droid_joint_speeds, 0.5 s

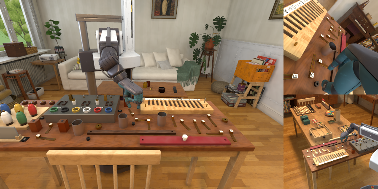R joints 9 82 16 36 -64 -81, 617 17 92, 11 -6 -99, 51 86 0, 12, tips 15 26 122, 15 69 123, 6 36 87, -9 31 78, -19 32 70. Torso joints 706. Base. Camera 1156 -145 426, -84 31 -44, 34 94 2

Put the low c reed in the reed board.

[0.03, -0.14, 0.054, 0.12, -0.26, -0.64, 0.87, 0.000, 0.000, 0.000, 0.000, 0.000, 0.000, 0.000, 0.000, 0.000, 0.000, 0.000, 0.000, 0.000, 0.000, 0.000, 0.000, 0.000, 0.000, 0.000]
